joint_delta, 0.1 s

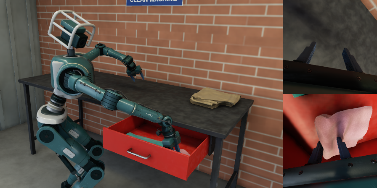R joints 79 54 -106 62 81 -47 -118, 586 -478 682, 33 -14 -93, 69 71 13, 36. L joints 120 57 -121 114 -116 82 -53, 513 344 911, 47 40 -79, 86 -42 30, 70. Torso joints 271. Base. Camera 172 -1599 1377, 18 94 -29, 98 -18 3

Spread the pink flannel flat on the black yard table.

R504506501507498496500509 B500500500
